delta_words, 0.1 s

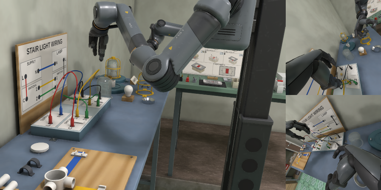R 26 304 1492, 19 39 -90, -89 46 1, 33, tips 17 12 110, 27 80 111, 6 44 75, -13 40 66. L -162 243 1300, -6 99 13, 33 14 -93, 47, tips 17 -15 124, 26 -78 125, 6 -79 125, -13 -40 67. Base. Camera 1366, 2 30 95, 100 -6 0

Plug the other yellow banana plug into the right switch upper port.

R near 1 tipaway 0 open 1t500500500i500500500m500500500r500500500 L right 33 up 2 near 44 tipaway 0 close 1t500500500i500499500m500500499r500500499
